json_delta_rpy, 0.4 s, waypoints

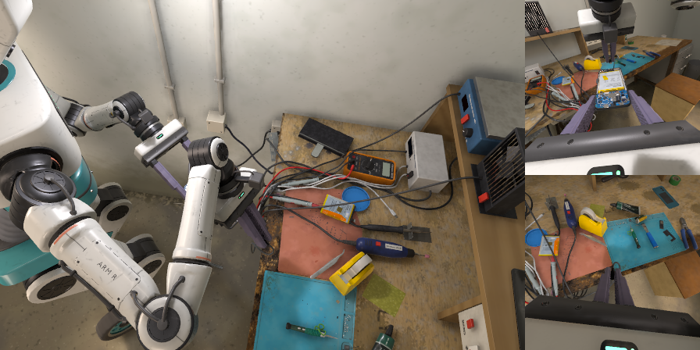R 379 -467 888, 17 -52 -83, -95 -32 0, 10. L 338 -258 876, 19 -89 -41, -98 -21 1, 76. Camera 154 -689 1677, 35 39 -85, 80 -60 6

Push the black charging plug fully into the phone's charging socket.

{"right": {"position": {"x": -2.2, "y": 25.9, "z": 1.5}, "rotation": {"roll": 1.1, "pitch": 0.4, "yaw": -5.6}, "grip": 0.00}, "left": {"position": {"x": -0.1, "y": 0.1, "z": 1.4}, "rotation": {"roll": -0.4, "pitch": -0.1, "yaw": 0.0}, "grip": 0.52}}
